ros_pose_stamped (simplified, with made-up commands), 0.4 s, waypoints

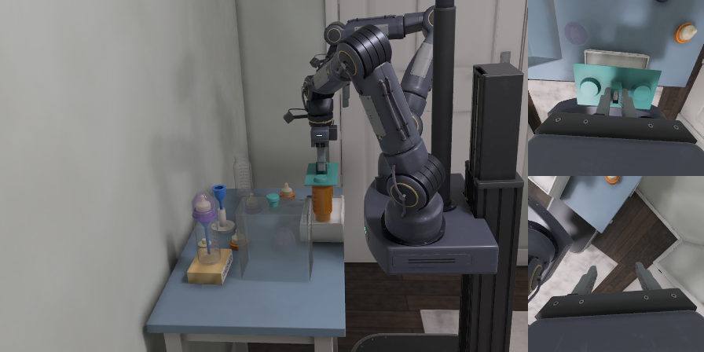R 278 -380 1080, 0 0 -100, 71 -71 0, 70. L 318 -18 996, 0 0 -100, -2 -100 0, 17. Base. Camera 249 1444 1571, 15 -91 -38, -99 -13 -7
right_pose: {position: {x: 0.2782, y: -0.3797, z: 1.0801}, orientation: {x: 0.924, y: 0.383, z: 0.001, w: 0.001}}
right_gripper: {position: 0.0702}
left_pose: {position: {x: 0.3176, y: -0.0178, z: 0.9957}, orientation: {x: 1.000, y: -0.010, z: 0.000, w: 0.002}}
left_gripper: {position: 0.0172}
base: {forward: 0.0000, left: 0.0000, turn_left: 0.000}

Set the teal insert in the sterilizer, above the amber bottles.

right_pose: {position: {x: 0.2782, y: -0.3790, z: 1.0804}, orientation: {x: 0.924, y: 0.383, z: 0.001, w: 0.001}}
left_pose: {position: {x: 0.3168, y: -0.0180, z: 0.9949}, orientation: {x: 1.000, y: -0.011, z: 0.003, w: -0.001}}
left_gripper: {position: 0.0342}
base: {forward: -0.0002, left: 0.0001, turn_left: 0.000}
